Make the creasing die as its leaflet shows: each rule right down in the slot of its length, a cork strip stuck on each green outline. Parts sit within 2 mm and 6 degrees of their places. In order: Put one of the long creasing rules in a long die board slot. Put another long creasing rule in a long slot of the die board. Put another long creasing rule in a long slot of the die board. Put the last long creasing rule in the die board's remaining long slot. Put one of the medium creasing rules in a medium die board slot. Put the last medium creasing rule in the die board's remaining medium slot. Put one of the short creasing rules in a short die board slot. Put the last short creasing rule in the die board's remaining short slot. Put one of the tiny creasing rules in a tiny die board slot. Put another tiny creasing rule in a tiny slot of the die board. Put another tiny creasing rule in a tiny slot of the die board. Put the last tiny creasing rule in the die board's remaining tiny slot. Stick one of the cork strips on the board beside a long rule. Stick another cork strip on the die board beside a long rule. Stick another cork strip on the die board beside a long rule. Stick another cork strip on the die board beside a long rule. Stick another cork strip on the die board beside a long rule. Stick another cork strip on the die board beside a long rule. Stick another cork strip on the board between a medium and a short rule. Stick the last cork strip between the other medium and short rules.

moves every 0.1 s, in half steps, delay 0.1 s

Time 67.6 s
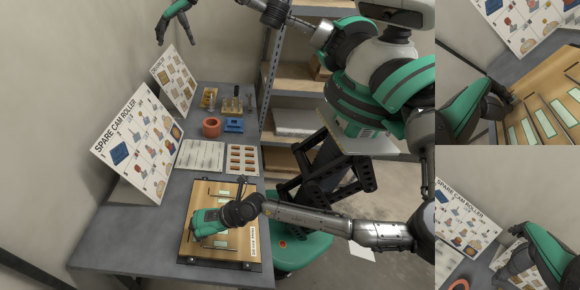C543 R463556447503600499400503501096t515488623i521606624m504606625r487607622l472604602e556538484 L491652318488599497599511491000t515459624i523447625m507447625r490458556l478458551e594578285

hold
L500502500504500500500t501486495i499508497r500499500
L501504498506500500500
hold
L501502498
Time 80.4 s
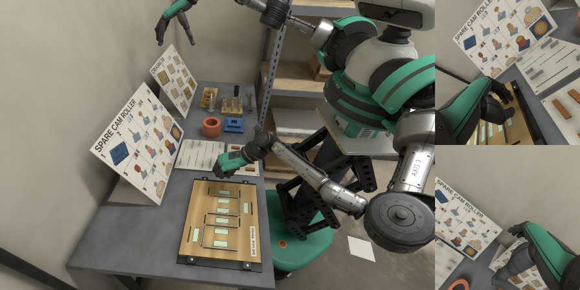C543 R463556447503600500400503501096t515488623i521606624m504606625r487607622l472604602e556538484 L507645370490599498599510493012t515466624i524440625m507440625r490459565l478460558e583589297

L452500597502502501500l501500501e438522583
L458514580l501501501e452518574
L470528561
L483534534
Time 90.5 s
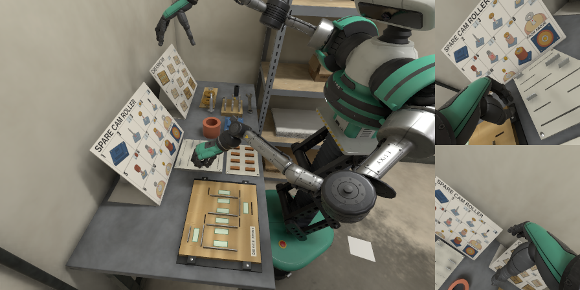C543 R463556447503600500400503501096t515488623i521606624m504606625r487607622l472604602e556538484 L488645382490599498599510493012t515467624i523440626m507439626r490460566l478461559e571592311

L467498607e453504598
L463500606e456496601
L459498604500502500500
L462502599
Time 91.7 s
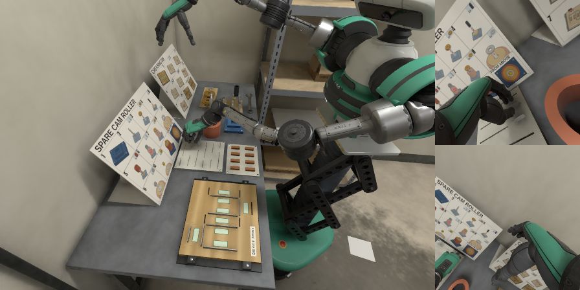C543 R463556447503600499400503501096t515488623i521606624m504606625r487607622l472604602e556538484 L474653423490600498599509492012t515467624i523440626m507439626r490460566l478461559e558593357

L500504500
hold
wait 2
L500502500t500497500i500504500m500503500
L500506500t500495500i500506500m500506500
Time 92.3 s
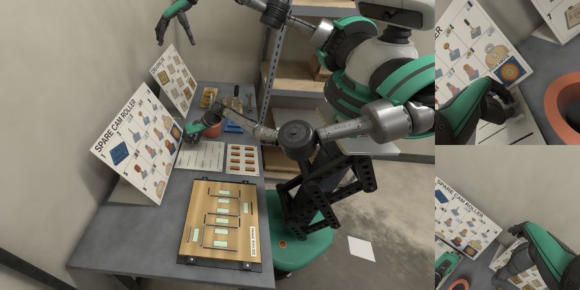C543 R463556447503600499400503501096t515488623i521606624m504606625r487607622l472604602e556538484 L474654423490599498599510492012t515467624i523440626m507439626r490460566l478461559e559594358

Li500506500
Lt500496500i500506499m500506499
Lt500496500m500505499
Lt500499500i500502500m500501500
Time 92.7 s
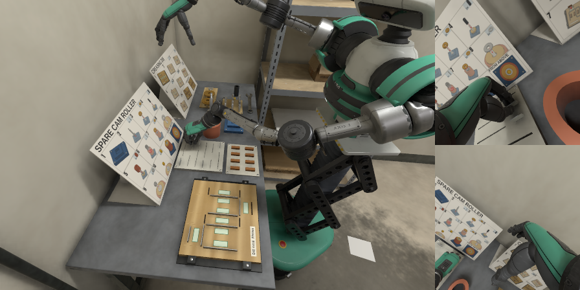C543 R463556447503600499400503501096t515488623i521606624m504606625r487607622l472604602e556538484 L474655423490599498599510492002t515462624i524446626m507445626r490460566l478461559e559594358

Lt501493498i499504499m499502499r500500499l501500499
Lt502486495i498507497m499505497r500500497l501500497
Lt502483493i498509496m499507496
Lr500500497l501500497
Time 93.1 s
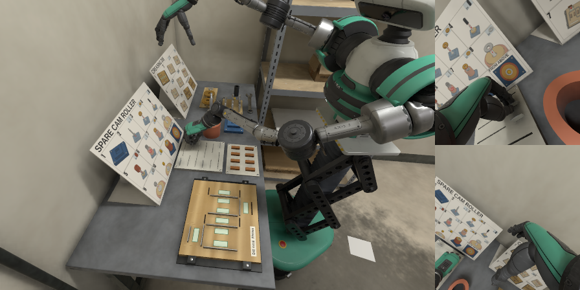C543 R463556447503600499400503501096t515488623i521606624m504606625r487607622l472604602e556538484 L474655423490599498599510492000t515461624i524448626m506447625r490460565l479461558e559594358

Lt502484493i498510496m500508496r500500497
Lt502484494r500500497l501499498
L500496500r500500497l500500498
L502492501
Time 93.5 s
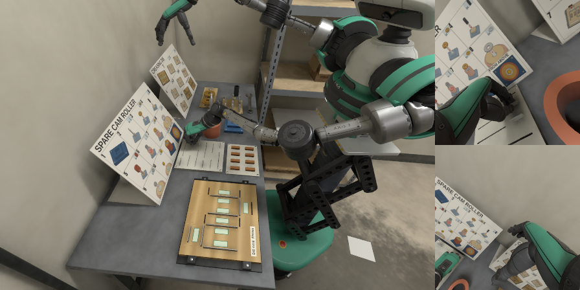C543 R463556447503600499400503501096t515488623i521606624m504606625r487607622l472604602e556538484 L474655423490599498599510492000t515460624i525448625m507448625r490460561l479461555e559594358

L502488501r500499497l500500498
L500484500
L500478500
L505468491r499499499l500499499e492490476
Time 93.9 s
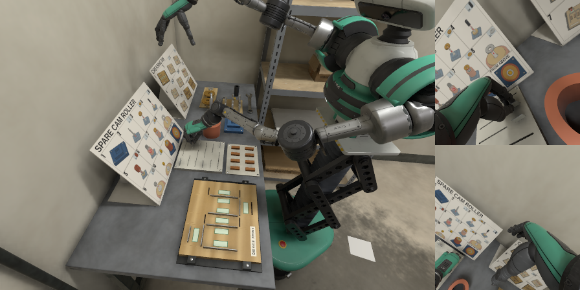C543 R463556447503600499400503501096t515488623i521606624m504606625r487607622l472604602e556538484 L474654423490599498599510492000t515460624i525449625m507448625r491460558l479461553e558594357

L514454482e491488456
L528452461
L545464440r500499499l500499499
L557482419
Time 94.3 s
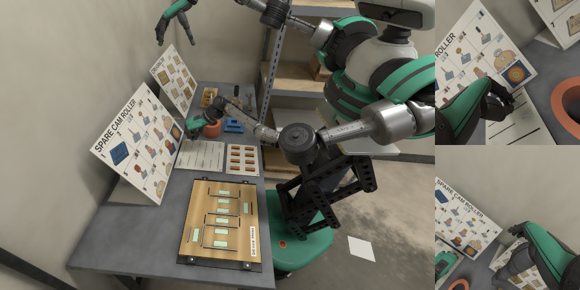C543 R463556447503600499400503501096t515488623i521606624m504606625r487607622l472604602e556538484 L476645420489599498599510492000t515460624i525449625m507448625r490459557l479460552e557592349

L565494409498500499500
L569498406496500499500e536506392
L571502405e541498396
L571502405497500497500e546494398
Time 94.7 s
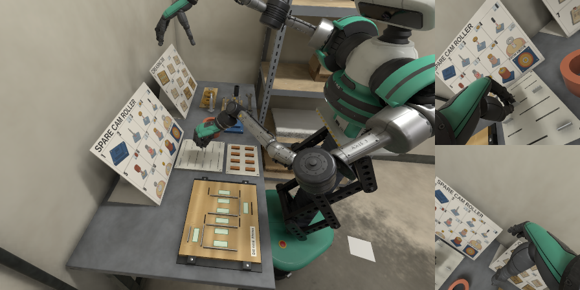C543 R463556447503600499400503501096t515488623i521606624m504606625r487607622l472604602e556538484 L488643403489599497599511492000t515460624i525449625m507448625r490458556l478459551e562595328

L569502405496500499500e553490403
L569502405
L569500405496500499500
L571500405
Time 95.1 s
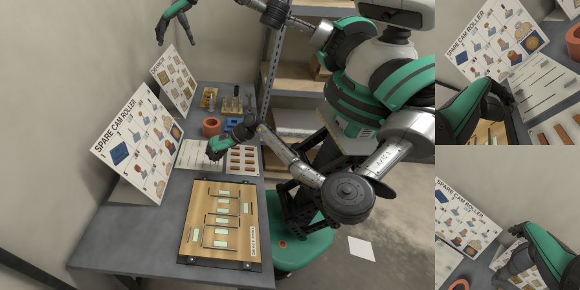C543 R463556447503600499400503501096t515488623i521606624m504606625r487607622l472604602e556539484 L502643384488599495599511492000t515460624i525449625m507448625r490458556l478459551e573593308

L569500406
L569500406496500499500
L569500406
L568500408
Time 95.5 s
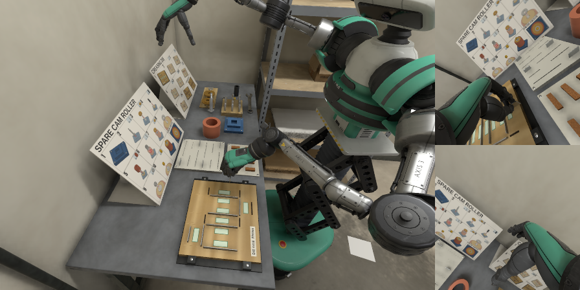C543 R463556447503600499400503501096t515488623i521606624m504606625r487607622l472604602e556539484 L516643365488599493599511491000t515460624i525449625m507448625r490458556l478459551e588586292

L565500411498500499500t502483494m498507497r500499500
L556506423
L545516438
L532524457499500497500
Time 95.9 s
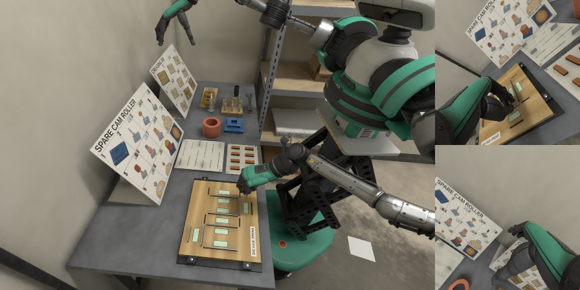C543 R463556447503600499400503501096t515488623i521606624m504606625r487607622l472604602e556538484 L529643348488599492599511491000t515460624i525449625m506447625r490457556l478459551e605574281

L517530479
L505528491
L501522498
L500514500
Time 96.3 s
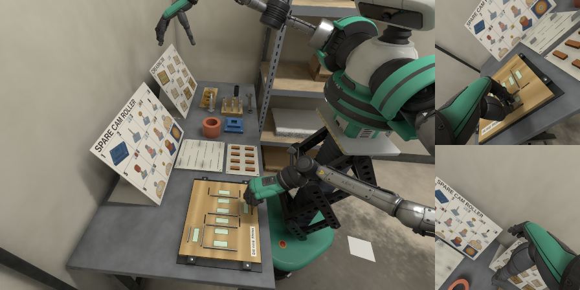C543 R463556447503600499400503501096t515488623i521606624m504606625r487607622l472604602e556539484 L533648342489599492599510491000t515460624i525449625m506447625r490457556l478459551e609570279

L502506501
hold
hold
hold
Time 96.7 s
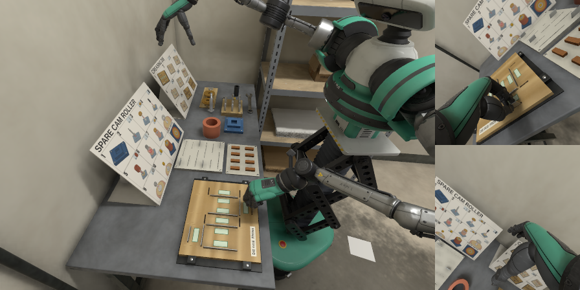C543 R463556447503600499400503501096t515488623i521606624m504606625r487607622l472604602e556538484 L533650342489599492599510491000t515460624i525449625m506447625r490457556l478459551e609571279

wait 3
L499500502498496499500
L497500501496492499500
L497502501496490499500
L497502501496490499500t503483493i496510496m500508495
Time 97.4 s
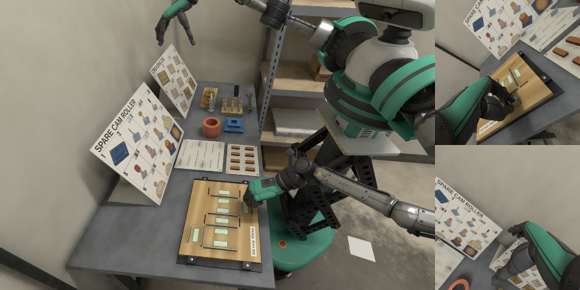C543 R463556447503600499400503501096t515488623i521606624m504606625r487607622l472604602e556538484 L533650342490599490599510493000t515460624i525449625m506447625r490457556l478459551e608572280

L497504501
L497504501
L498504499
L500504500
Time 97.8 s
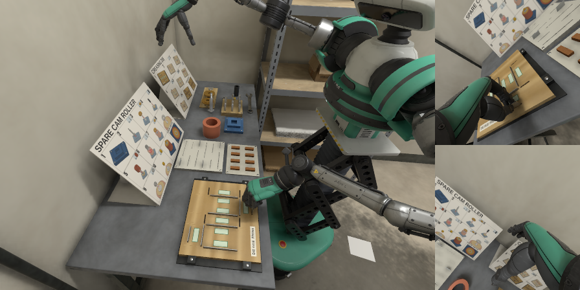C543 R463556447503600499400503501096t515488623i521606624m504606625r487607622l472604602e556538484 L532651342491599488600509498000t515460624i524449625m507448625r490457556l478459551e606574280

L500504500
L501506503503500499500
L500504500504500500500
L501504498506500500500
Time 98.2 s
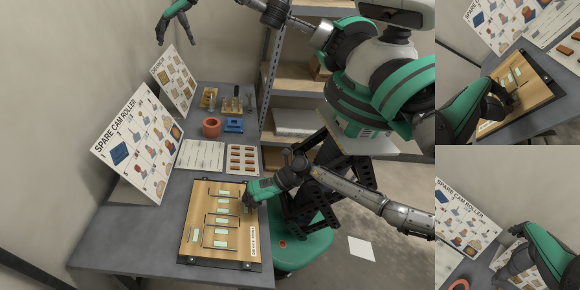C543 R463556447503600499400503501096t515488623i521606624m504606625r487607622l472604602e556538484 L532652342491599489600509498000t515460624i524449625m507448625r490457556l478459551e606575281

L501502498504500500500i497509496m499507497
L500500500
hold
hold
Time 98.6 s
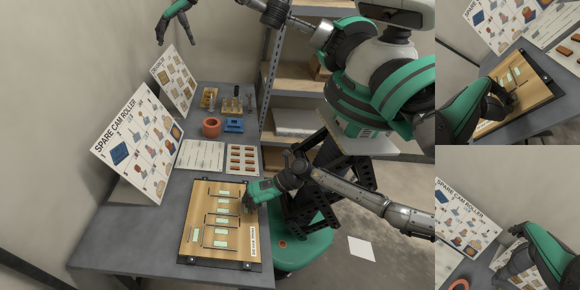C543 R463556447503600499400503501096t515488623i521606624m504606625r487607622l472604602e556538484 L532653342492599492600508498000t515460624i523449625m507447625r490457556l478459551e607574280

hold
L501502498504500500500
L501504496506500500500
L501506496504500500500
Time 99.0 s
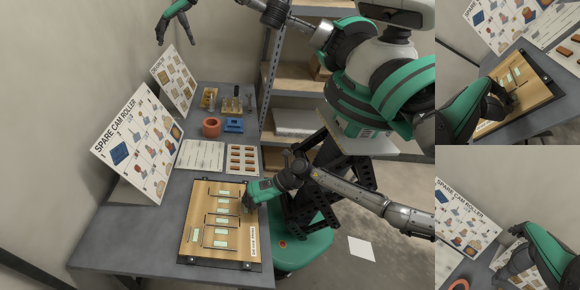C543 R463556447503600499400503501096t515488623i521606624m504606625r487607622l472604602e556538484 L532653342492599493600508498000t515460624i522449625m507447625r490457556l478459551e607574280

hold
hold
L500500500
hold
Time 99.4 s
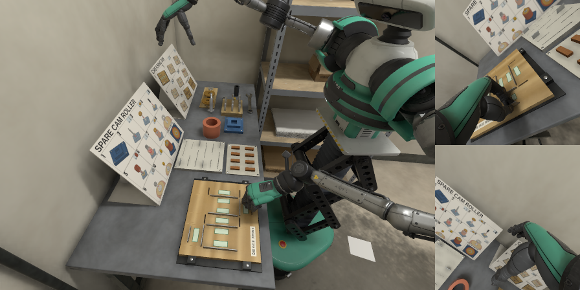C543 R463556447503600499400503501096t515488623i521606624m504606625r487607622l472604602e556538484 L532654342492600495600508498000t515460624i522449625m507447625r490457556l478459551e607574280

hold
Lt501491497i500505498m500504498
Lt499500500i500501500m500501500
Lt500501500i500499500m500499500
Lt500501500i499498500m500498500
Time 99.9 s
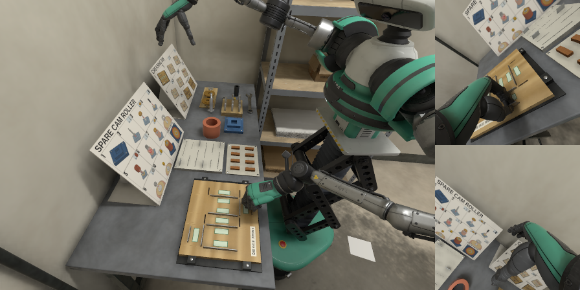C543 R463556447503600499400503501096t515488623i521606624m504606625r487607622l472604602e556538484 L532654342492600494600508498000t514461624i523448626m507447625r490457556l478459551e607574280

L500498500501500498500t500501500i500498500m500498500
L500496500t500502500i499497500m500497500
L500488500t501505500i500494500m500495500r500502503l500500502
L499480504t501503500i501494500r500503504l500501503
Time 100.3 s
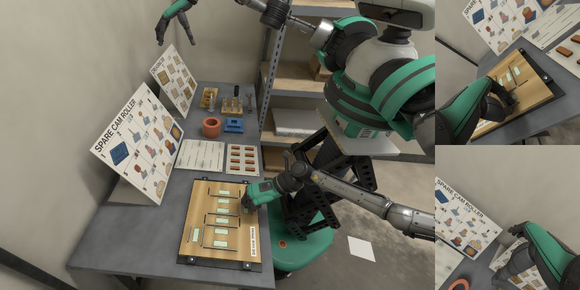C543 R463556447503600499400503501096t515488623i521606624m504606625r487607622l472604602e556538484 L532654342493600495600507498002t514463624i523446626m507445625r490457556l478459551e607574280

L494466515r500502506l501502506
L490456532l500501504e481500504
L481464559l500500503e459526516
L473478582500502500500r500500502l500500502e439548530
